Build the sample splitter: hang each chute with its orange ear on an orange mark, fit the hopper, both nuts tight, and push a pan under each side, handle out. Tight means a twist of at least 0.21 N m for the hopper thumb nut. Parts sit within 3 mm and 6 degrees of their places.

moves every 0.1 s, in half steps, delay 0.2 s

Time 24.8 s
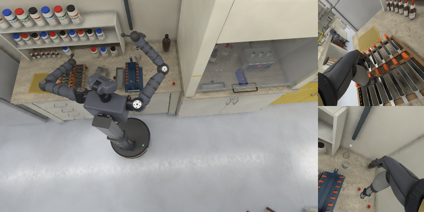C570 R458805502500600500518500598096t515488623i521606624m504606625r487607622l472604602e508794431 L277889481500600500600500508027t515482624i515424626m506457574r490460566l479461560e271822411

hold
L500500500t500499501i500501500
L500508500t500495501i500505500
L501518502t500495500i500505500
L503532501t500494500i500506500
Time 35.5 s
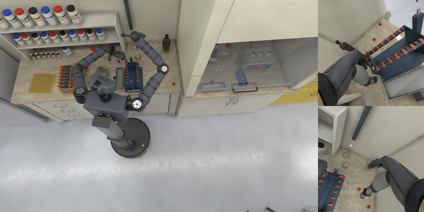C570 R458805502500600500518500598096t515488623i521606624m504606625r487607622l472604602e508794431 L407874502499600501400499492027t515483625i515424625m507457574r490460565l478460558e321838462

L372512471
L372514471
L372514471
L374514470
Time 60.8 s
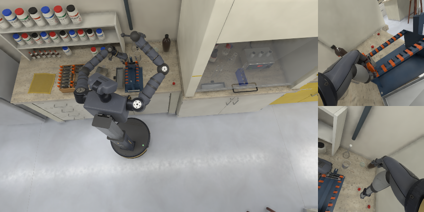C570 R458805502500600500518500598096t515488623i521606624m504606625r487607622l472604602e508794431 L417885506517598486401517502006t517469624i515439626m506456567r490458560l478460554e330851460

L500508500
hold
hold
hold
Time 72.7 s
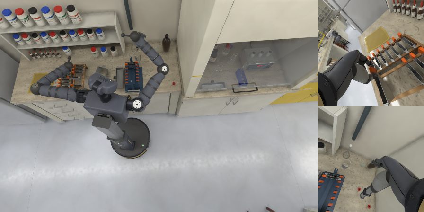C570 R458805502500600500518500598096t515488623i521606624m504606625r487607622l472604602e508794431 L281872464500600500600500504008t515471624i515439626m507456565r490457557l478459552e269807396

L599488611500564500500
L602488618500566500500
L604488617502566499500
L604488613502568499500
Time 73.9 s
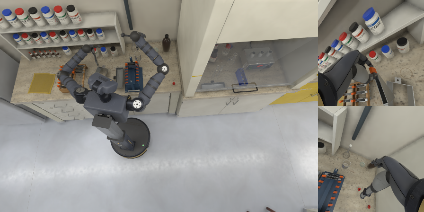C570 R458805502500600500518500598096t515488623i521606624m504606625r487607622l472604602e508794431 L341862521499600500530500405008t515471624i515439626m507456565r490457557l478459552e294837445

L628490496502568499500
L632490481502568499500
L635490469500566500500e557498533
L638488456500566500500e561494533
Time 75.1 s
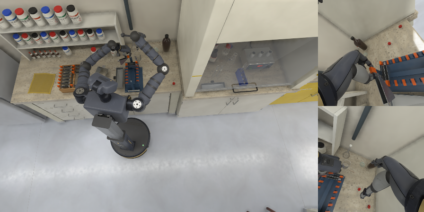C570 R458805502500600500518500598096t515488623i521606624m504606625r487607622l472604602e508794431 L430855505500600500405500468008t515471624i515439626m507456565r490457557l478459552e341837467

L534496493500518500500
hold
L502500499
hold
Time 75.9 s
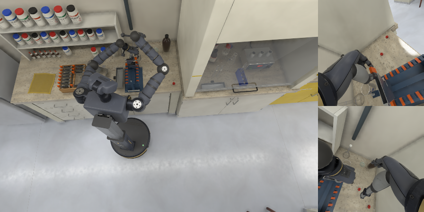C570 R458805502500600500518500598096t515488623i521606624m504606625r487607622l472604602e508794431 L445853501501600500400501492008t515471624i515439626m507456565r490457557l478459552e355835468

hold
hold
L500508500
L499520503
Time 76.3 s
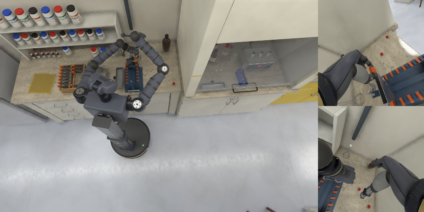C570 R458805502500600500518500598096t515488623i521606624m504606625r487607622l472604602e508794431 L445854501501600500400501492008t515471624i515439626m507456565r490457557l478459552e355835468

L499540503501500502500
L498556505501498502500e491522495
L499570503
L499574503
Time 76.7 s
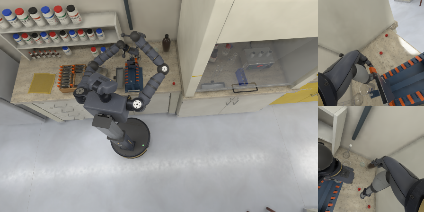C570 R458805502500600500518500598096t515488623i521606624m504606625r487607622l472604602e508794431 L445860501500600501400500492008t515471624i515439626m507456565r490457557l478459552e355837467

L500572500
L498562501
L495548504503500501500
L494534505
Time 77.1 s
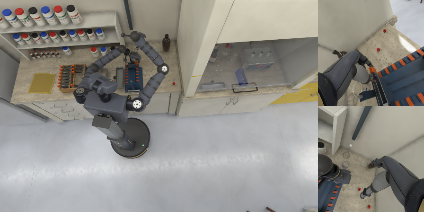C570 R458805502500600500518500598096t515488623i521606624m504606625r487607622l472604602e508794431 L445875502500600500400500491008t515471624i515439626m507456565r490457557l478459552e353844465

L493524503
L494518501
L496514500
L500510500
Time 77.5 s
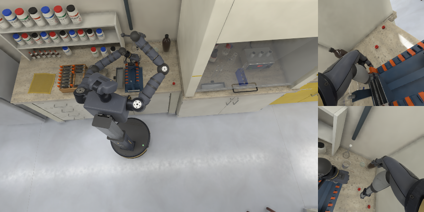C570 R458805502500600500518500598096t515488623i521606624m504606625r487607622l472604602e508794431 L443882503499600501400499491008t515471624i515439626m507456565r490457557l478459552e352848464

L500506500
hold
hold
hold
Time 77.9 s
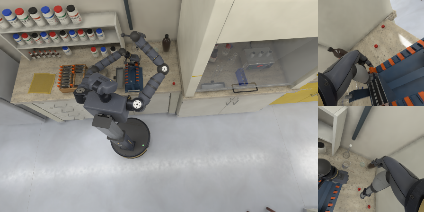C570 R458805502500600500518500598096t515488623i521606624m504606625r487607622l472604602e508794431 L443884503499600501400500491008t515471624i515439626m507456565r490457557l478459552e352849464

hold
L500498500t501496499i501504499
Lt500501500i500501500
L500496500t500501500i500498500
L500494500t500502500i500497500
L499488498t500503500i499496500
L499478498t500507500i499491500m500500502r500500502l500500502
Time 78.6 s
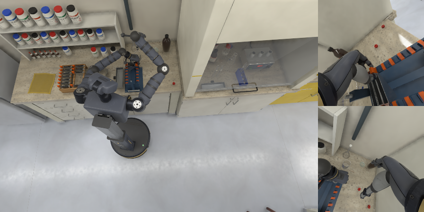C570 R458805502500600500518500598096t515488623i521606624m504606625r487607622l472604602e508794431 L443884503499600502400500491011t515473625i516438626m507456565r490457557l478459552e352849464

L497456499t500510500i500488500m500499504r500502503l501502503
L491440500t500507500m500500504r500502504l500501502
L466448498t500503500m499500506r500500502l501502503
L437470496502500499500m499501505r500500502l501502503e439490501
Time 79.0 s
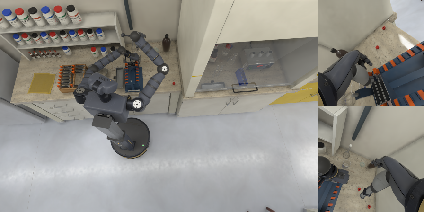C570 R458805502500600500518500598096t515488623i521606624m504606625r487607622l472604602e508794431 L443877503500600502400500491025t515481625i515427626m507455568r490459560l478460555e352847464

L405492495503500501500m500501504r500500502l501501503
L384506492503500501500r500500502
L372514490504500500500m500500501r500500502
L372514488504502500500r500500502l500500501
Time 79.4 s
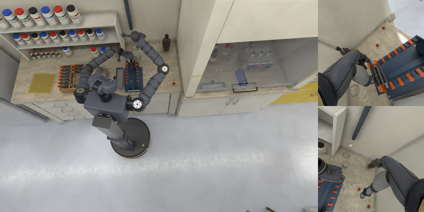C570 R458805502500600500518500598096t515488623i521606624m504606625r487607622l472604602e508794431 L428872502499600504400499491027t515482625i515424626m506457574r490459563l479461558e340845465

L372514490504502500500r500500502l500500501
L372514490504500500500
L372514490503500501500r500501501
L371512491503500503500
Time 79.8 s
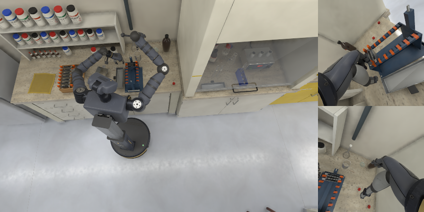C570 R458805502500600500518500598096t515488623i521606624m504606625r487607622l472604602e508794431 L400875500500600508400500491027t515482625i515424626m506456574r490459565l478461559e316848456

L371514491505500502500e407476432
L371514491
L372514490504500500500
L372514490504500500500
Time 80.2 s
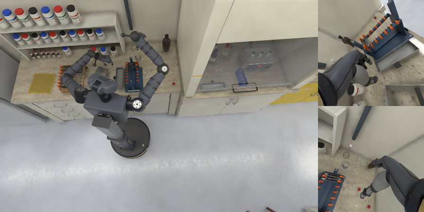C570 R458805502500600500518500598096t515488623i521606624m504606625r487607622l472604602e508794431 L372878497499599511400500491027t515482625i515424626m506456574r490460566l478461559e295846442

L372514490504502500500
L371514493504502500500
L371514493505500502500
L371512491
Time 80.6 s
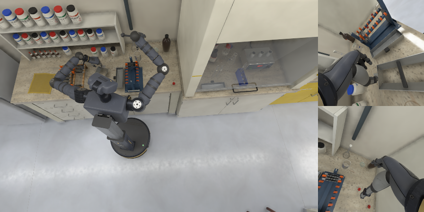C570 R458805502500600500518500598096t515488623i521606624m504606625r487607622l472604602e508794431 L345880495499599515400501492027t515482625i515424626m506456574r490460566l478461559e280838425

L372512490503500501500
L372514490504500500500
L371516491505500502500
L371514491505502502500
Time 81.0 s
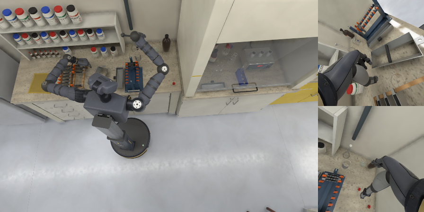C570 R458805502500600500518500598096t515488623i521606624m504606625r487607622l472604602e508794431 L317883493499598518400501492027t515482625i515424626m506456574r490460566l478461559e272827413

L378512492505502502500
L387512493505500502500
L406512492
L429510493503500501500
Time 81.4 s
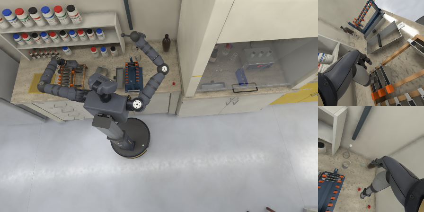C570 R458805502500600500518500598096t515488623i521606624m504606625r487607622l472604602e508794431 L291886492499598522400500492027t515482625i515424626m506456574r490460566l478461559e270820407

L461512496
L484514499
L496512500
L500504500
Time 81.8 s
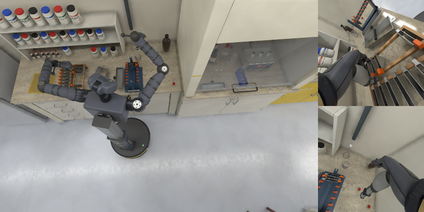C570 R458805502500600500518500598096t515488623i521606624m504606625r487607622l472604602e508794431 L278888491499597524400501492027t515482625i515424626m506456574r490460566l478461559e270820407

hold
hold
hold
hold
hold
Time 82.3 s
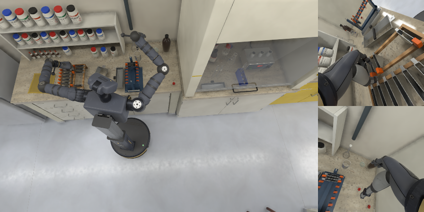C570 R458805502500600500518500598096t515488623i521606624m504606625r487607622l472604602e508794431 L277889491498597524400500492027t515482625i515424626m506456574r490460566l478461559e270821408

hold
hold
L501500502
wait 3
L502508499t500494500i500507500
L502520499
L500532500t500494500i500508500
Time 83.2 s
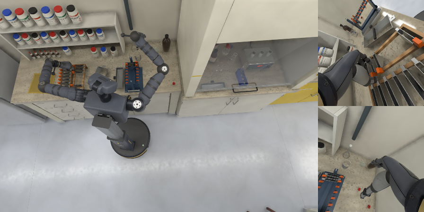C570 R458805502500600500518500598096t515488623i521606624m504606625r487607622l472604602e508794431 L277889491498597524400500492027t515482625i515424626m506456574r490460566l478461559e270821408

L500538500t500495499i500507499
L500534500t500495500i500507500
L500526500t500496500i500507500
L500514500t500496500i500506500
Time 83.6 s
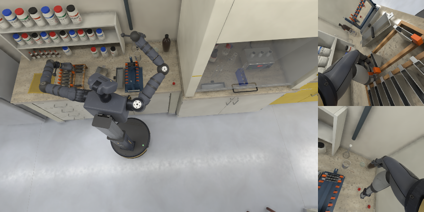C570 R458805502500600500518500598096t515488623i521606624m504606625r487607622l472604602e508794431 L278895491498597524400500492016t515475625i516433626m506456574r490460566l478461559e271824409

Lt500495500i501507500
Lt500497499i501505498
Lt500493498i501509497m500500497r500499498l501499498
Lt501492498r500500497
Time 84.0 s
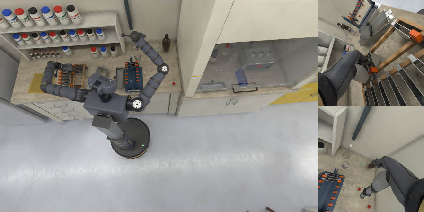C570 R458805502500600500518500598096t515488623i521606624m504606625r487607622l472604602e508794431 L278899491498597524400500492009t515472625i516439627m506456574r490460566l478461559e271826410

Lt501491498i501509498m500500497r500500497l501500497
Lm500500497r500500497l500500498
Lm500500497r500500497l500500498
Lm500500497r500500497l500499498
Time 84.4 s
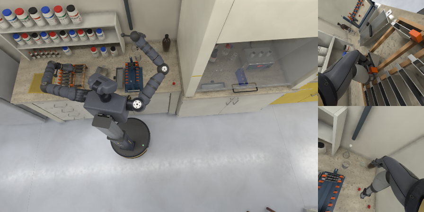C570 R458805502500600500518500598096t515488623i521606624m504606625r487607622l472604602e508794431 L278899491498597524400500492009t515472624i515440626m506456571r490460563l479461557e271826410

hold
L500498500m500500497r500499498l500499498
L499488498
L499474498
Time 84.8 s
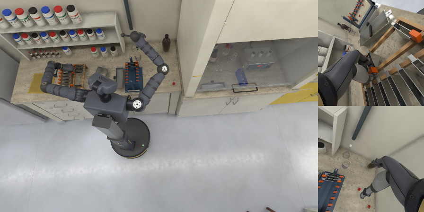C570 R458805502500600500518500598096t515488623i521606624m504606625r487607622l472604602e508794431 L278899491498597524400500492009t515472625i515440626m506456568r490460560l479460554e271826410

L500450500m500500498r500499499l500499499
L502430499
L502418499
L504416498
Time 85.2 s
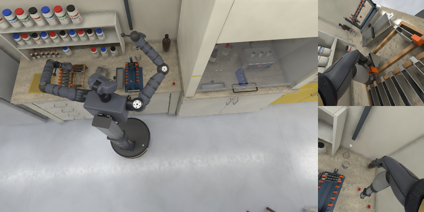C570 R458805502500600500518500598096t515488623i521606624m504606625r487607622l472604602e508794431 L277892491498597524400500492009t515472624i515440626m506456565r490459558l478459553e271823409

L513418499
L526424499500502500500
L560444501
L593466501
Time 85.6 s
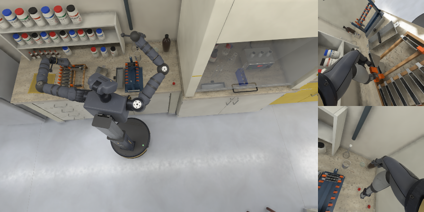C570 R458805502500600500518500598096t515488623i521606624m504606625r487607622l472604602e508794431 L279874491498597524400500492009t515472624i516440626m506456564r490458558l478458552e270816406

L620478502
L629482503
L632486501
L632486501
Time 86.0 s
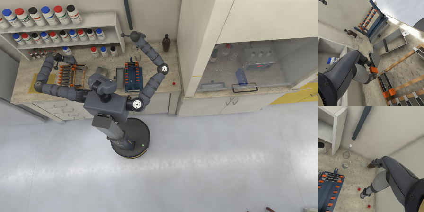C570 R458805502500600500518500598096t515488623i521606624m504606625r487607622l472604602e508794431 L300867491497597524400499493009t515472624i516440626m506456564r490458558l478458552e269812404

L631486504e510558542
L631486504e521564556
L633484503e531566567
L632486501e540566574
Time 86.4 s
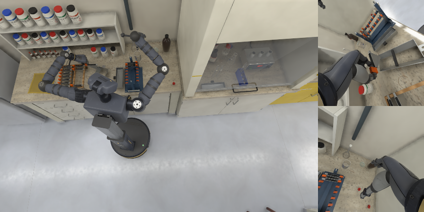C570 R458805502500600500518500598096t515488623i521606624m504606625r487607622l472604602e508794431 L324865492498597524400499493009t515472624i516440626m506456564r490458558l478458552e271821410

L632484501e550558580
L632484501
L632486501
L632486501
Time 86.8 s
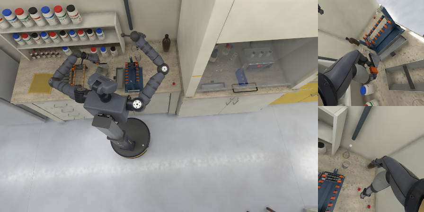C570 R458805502500600500518500598096t515488623i521606624m504606625r487607622l472604602e508794431 L356861493498597524400499493009t515472624i516440626m506456564r490458558l478458552e279835426

L632484501
L632484501
L631486502
L623486501
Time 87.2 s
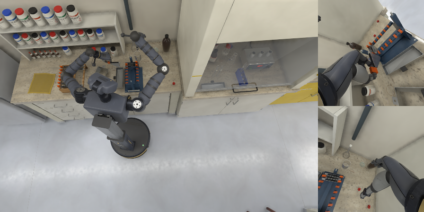C570 R458805502500600500518500598096t515488623i521606624m504606625r487607622l472604602e508794431 L384858493498597524400499493009t515472624i516440626m506456564r490458558l478458552e297843445

L607486499
L588490499
L559492499
L535496499
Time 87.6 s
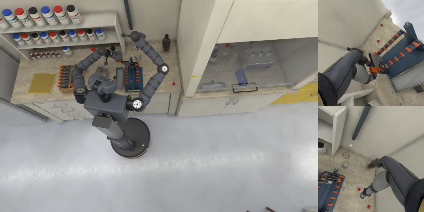C570 R458805502500600500518500598096t515488623i521606624m504606625r487607622l472604602e508794431 L409855494498597524400499493009t515472624i516440626m506456564r490458558l478458552e318844459

L515498500
hold
hold
hold
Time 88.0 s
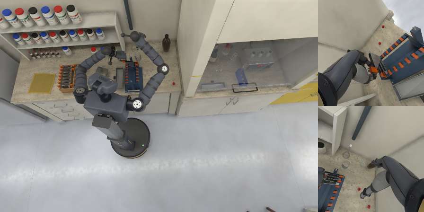C570 R458805502500600500518500598096t515488623i521606624m504606625r487607622l472604602e508794431 L416855494498597524400500493009t515472624i516440626m506456564r490458558l478458552e326843462

hold
hold
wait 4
L499508503499500498500
L500520504500498496500
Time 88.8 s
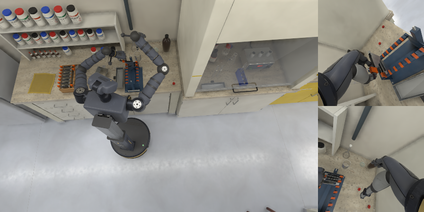C570 R458805502500600500518500598096t515488623i521606624m504606625r487607622l472604602e508794431 L416855494498597524400500493009t515472624i516440626m506456564r490458558l478458552e326843462

L499538507499498494500
L499554507497500493500
L500570504498500495500
L500574500
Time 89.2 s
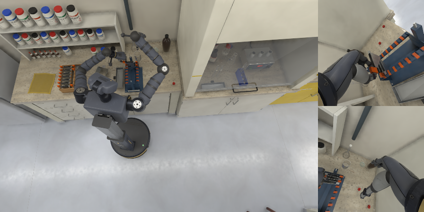C570 R458805502500600500518500598096t515488623i521606624m504606625r487607622l472604602e508794431 L416860495501597523400503492009t515472624i516440626m506456564r490458558l478458552e325846460

L502570499
L501560502
L503548503
L505534506
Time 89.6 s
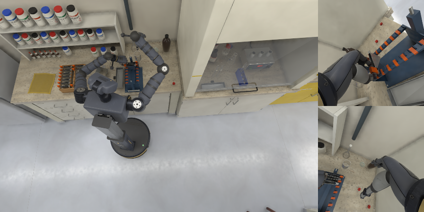C570 R458805502500600500518500598096t515488623i521606624m504606625r487607622l472604602e508794431 L417876495503597522400505492009t515472624i516440626m506456564r490458558l478458552e322854456

L507522506
L505518502
L502516499
L502510499
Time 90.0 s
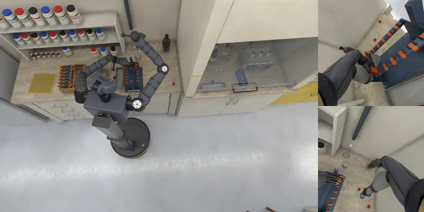C570 R458805502500600500518500598096t515488623i521606624m504606625r487607622l472604602e508794431 L417882496503597523400505492009t515472624i516440626m506456564r490458558l478458552e323857454

L500504500
hold
hold
hold
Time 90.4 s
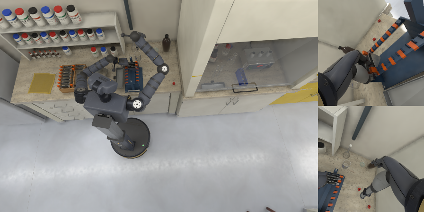C570 R458805502500600500518500598096t515488623i521606624m504606625r487607622l472604602e508794431 L418885496503597523400505492009t515472624i516440626m506456564r490458558l478458552e323858454

hold
Lt501496499i501505498
L500498500t500501500i500501500
L500496500t500501500i500498500
L500494500t500502500i500497500
L500488500t500503500i499496500
L499480498t500507500i499490500m500500502r500500502l500500501
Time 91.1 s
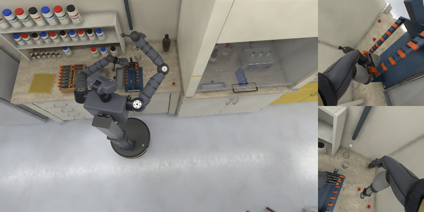C570 R458805502500600500518500598096t515488623i521606624m504606625r487607622l472604602e508794431 L418884496503597523400505492011t515473625i516439627m506456564r490458558l478458552e323858454

L499458498t500511500i499486499r500501505l501502503
L494440501500496500500t500507500i500490499m500501507l500501502e497468517
L476446505498484501500t500502500r500501505l501502503
L454468506496470500500m500500506r500501503l501502503
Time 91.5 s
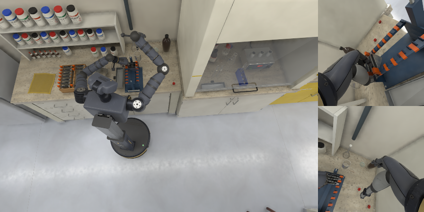C570 R458805502500600500518500598096t515488623i521606624m504606625r487607622l472604602e508794431 L418879496503597523400505492023t515480625i515429626m506456566r490459560l478459554e323856455

L431490507493456499500r500500502
L415504510490446498500m500500502r500500501l500500502
L405510513490440498500m500500501
L399512515492436497500
